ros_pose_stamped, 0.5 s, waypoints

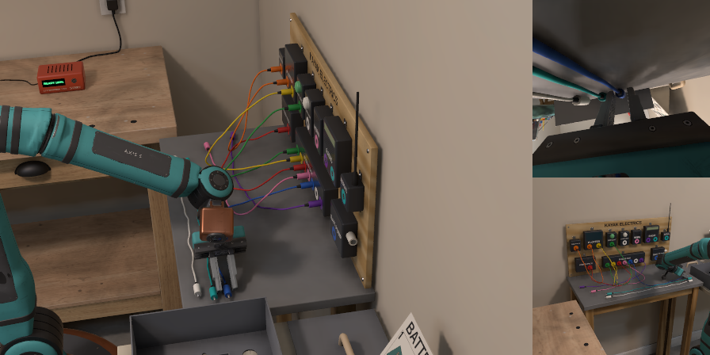R 540 -75 15, 19 -80 -57, 97 23 0, 22. Camera 698 -1391 1088, -4 85 -52, 100 3 -3
pose: {position: {x: 0.5398, y: -0.0753, z: 0.0152}, orientation: {x: 0.549, y: 0.695, z: -0.287, w: 0.365}}
gripper: {position: 0.0218}

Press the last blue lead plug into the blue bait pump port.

pose: {position: {x: 0.5418, y: -0.0740, z: 0.0359}, orientation: {x: 0.543, y: 0.702, z: -0.282, w: 0.364}}
gripper: {position: 0.0000}
